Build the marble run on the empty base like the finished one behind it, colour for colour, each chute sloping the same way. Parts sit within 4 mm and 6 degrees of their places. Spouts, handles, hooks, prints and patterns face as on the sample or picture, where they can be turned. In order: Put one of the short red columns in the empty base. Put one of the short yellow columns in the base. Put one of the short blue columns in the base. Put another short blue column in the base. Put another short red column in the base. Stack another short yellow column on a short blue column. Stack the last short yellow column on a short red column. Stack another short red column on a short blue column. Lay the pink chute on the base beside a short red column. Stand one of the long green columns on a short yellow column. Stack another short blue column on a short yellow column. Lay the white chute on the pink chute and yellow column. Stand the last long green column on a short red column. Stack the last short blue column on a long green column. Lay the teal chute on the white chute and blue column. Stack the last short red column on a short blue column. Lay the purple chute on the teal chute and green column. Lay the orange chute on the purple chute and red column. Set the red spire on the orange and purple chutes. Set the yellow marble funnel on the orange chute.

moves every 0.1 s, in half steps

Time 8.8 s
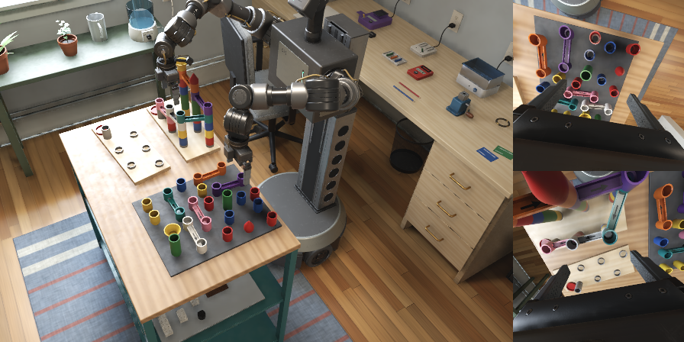C546 R422778624498600499549500413110e451706678 L490787530499600499548500413110e548708530

R495502496 L497502498
R495500496 L497500498
R495492496e500470523 L497490498e526478495
R495478496e500458523 L496478499e524464495
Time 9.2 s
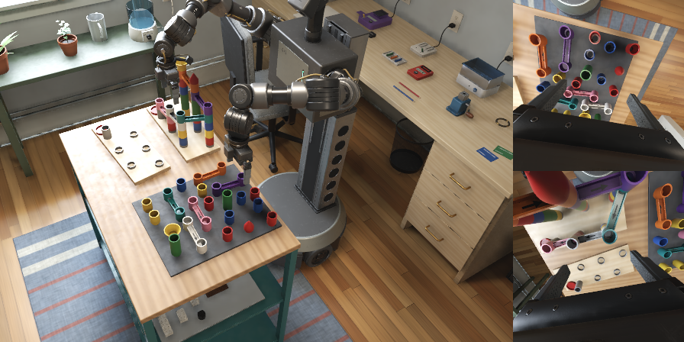C546 R422776624499600499549500413110e451705678 L490785530499600499548500413110e548708530

R497466498e499444524 L496464499e525450494
R497456498e502438524 L498456499e525444496
R496446499e506430522 L497446498e527438498
R495446496e506432522 L497448498e527440498
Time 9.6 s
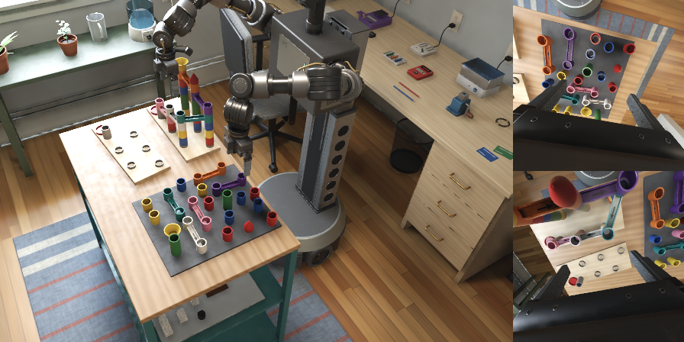C546 R423766624499600499549500413110e451696678 L490775530499600499548500413110e548699530

R495452496e503434522 L497452498e526442495
R495458496e500438523 L497458498e526444495
R494458498e501438526 L494458498e526444495
R494460498e499440524 L494460498e526446495
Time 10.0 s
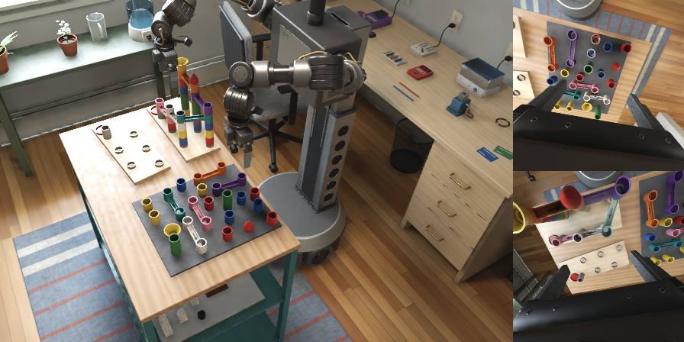C546 R423757624499600499549500413110e452687677 L490766530499600499548500413110e548689530

R495458496e501438526 L497458498e526446495
R495462496e499440524 L497460498e528448493
R495460496e501438526 L497458498e528446493
R495460496e501438526 L497460498e528446493
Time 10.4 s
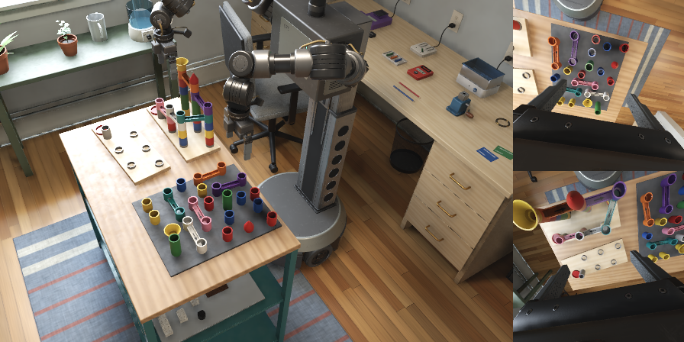C546 R423748624499600499549500413110e452678677 L490757530499600499549500413110e548681530

R494458495e501438526 L497460498e528446493
R494458495e501438526 L496458499e528446493
R495460496e501438526 L494458498e528446493
R495460496e500438527 L495460496e526446495
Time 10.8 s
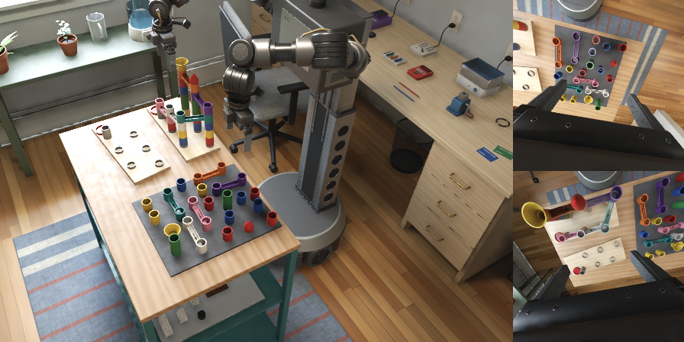C546 R423740624499600499549500413110e452670677 L490748530499600499549500413110e548672530

R494460498e500438527 L497460498e528446493
R492464497e497440528 L497464498e529446492
R495474496e494446528 L496474499e527454490
R495488496e496460529 L497488498
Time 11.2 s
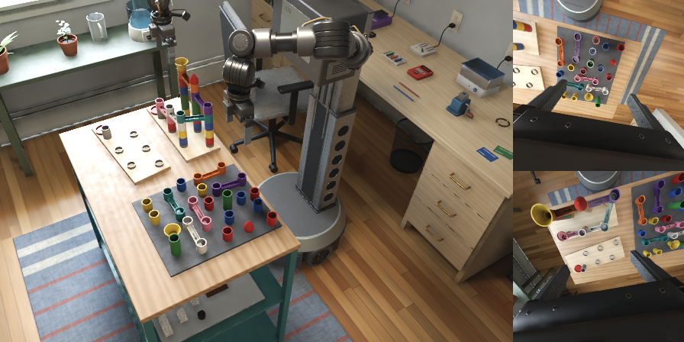C546 R423733624498600499549500413110e451661677 L490742530499600499548499413110e548664530

hold
L495502496
hold
R495500496
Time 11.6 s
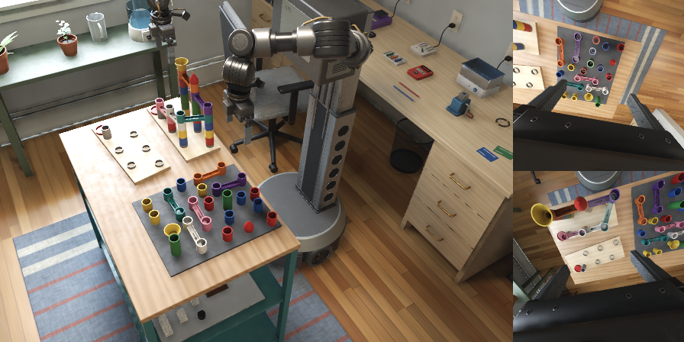C546 R422733624499600499549500413110e451661677 L490742530499600499548500413110e548663530

hold
B500500501
B500500506
B500500515
